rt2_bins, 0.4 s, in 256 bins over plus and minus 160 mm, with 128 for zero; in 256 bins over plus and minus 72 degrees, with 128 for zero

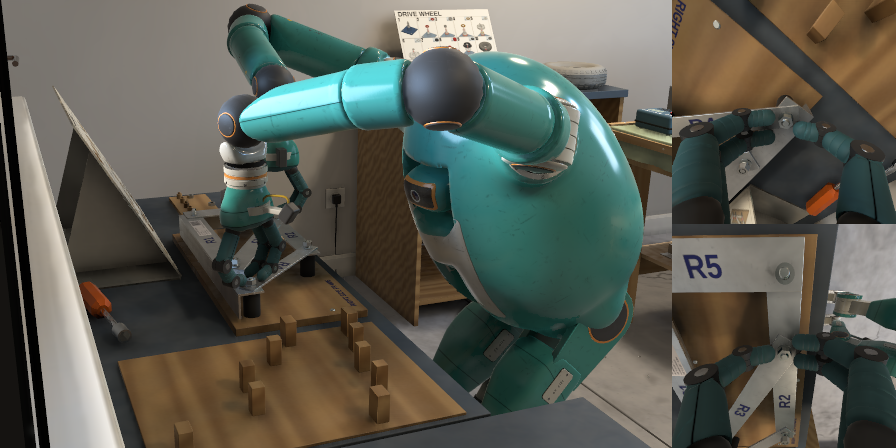R 384 -133 56, 1 0 -100, -100 -4 -1, 17, tips 0 -17 130, 12 16 130, -12 17 131. L 518 161 56, 0 -1 -100, 82 57 -1, 17, tips 0 18 129, 12 -17 131, -12 -16 131. Base. Camera 830 1262 504, -36 -88 -30, -93 37 1

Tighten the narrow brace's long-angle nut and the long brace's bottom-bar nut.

0 130 129 128 128 129 180 241 128 132 128 128 125 129 128 124 128 130 130 128 128 128 179 241 128 124 128 128 131 128 128 132 128 128 128 128
